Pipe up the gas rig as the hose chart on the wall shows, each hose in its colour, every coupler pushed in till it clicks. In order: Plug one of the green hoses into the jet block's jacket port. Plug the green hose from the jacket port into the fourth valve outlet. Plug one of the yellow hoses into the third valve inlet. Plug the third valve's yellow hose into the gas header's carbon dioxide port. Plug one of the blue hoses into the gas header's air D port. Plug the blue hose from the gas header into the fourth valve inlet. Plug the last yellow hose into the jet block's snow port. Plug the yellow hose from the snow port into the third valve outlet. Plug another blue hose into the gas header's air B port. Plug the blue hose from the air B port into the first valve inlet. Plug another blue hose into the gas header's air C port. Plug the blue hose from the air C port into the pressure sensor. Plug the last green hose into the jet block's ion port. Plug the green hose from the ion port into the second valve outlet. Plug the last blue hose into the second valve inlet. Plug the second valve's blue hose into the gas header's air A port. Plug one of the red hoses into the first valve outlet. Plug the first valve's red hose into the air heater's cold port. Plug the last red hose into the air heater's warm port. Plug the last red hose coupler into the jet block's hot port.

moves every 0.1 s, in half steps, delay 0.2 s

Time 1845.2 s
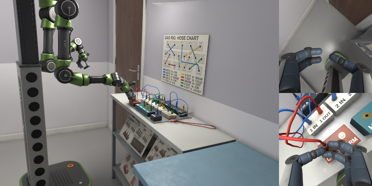C514 R492611644556581515488527404000t500493627i512513632m488497626e384557577 L373570737491594534587524456016t500517630i512484631m488484630e324557662

hold
R493510501
R496510500
R498510499
R500510500t500517489i500475481
R499510502
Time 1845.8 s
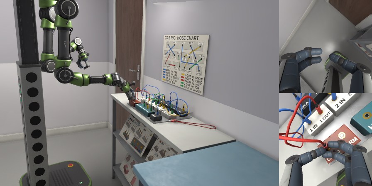C514 R492611644556581515488527404000t500493627i512513632m488497626e384557577 L373570737491594534587524456016t500517630i512484631m488484630e324557662

R498510504
R495510504
R495510502
hold
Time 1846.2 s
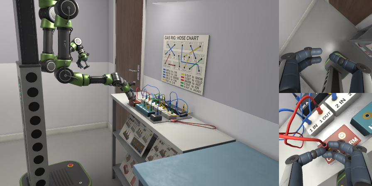C514 R492611644556581515488526404000t500493627i512513632m488497626e385557577 L373570737491594534587524456016t500517630i512484631m488484630e324557662

hold
R494510499
R492512498
R495512497
R497512496
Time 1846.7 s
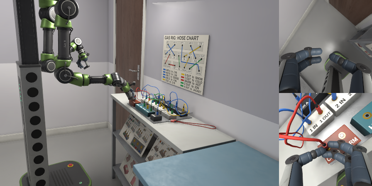C514 R492611644556581515488527404000t500493627i512513632m488497626e384557577 L373570737491594534587524456016t500517630i512484631m488484630e324557662

R500512500
R500510504
R497510505t500516490i500475480
R495510506
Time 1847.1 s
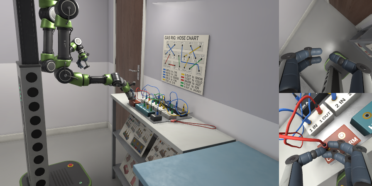C514 R492611644556581515488527404000t500493627i512513632m488497626e385557577 L373570737491594533587524456016t500517630i512484631m488484630e324557662

R494510504
R493510501
R494510499
hold
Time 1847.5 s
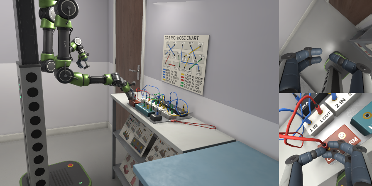C514 R492611644556581515488526404000t500493627i512513632m488497626e384557577 L373570737491594534587524456016t500517630i512484631m488484630e324557662

hold
hold
hold
R495512502
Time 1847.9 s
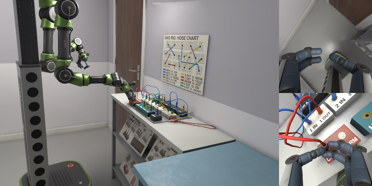C514 R492611644556581515488527404000t500493627i512513632m488497626e384557577 L373570737491594534587524456016t500517630i512484631m488484630e324557662

R494512504
R490512502
R487512503t500516491m500492493
R488512505
R492512507
R495510506
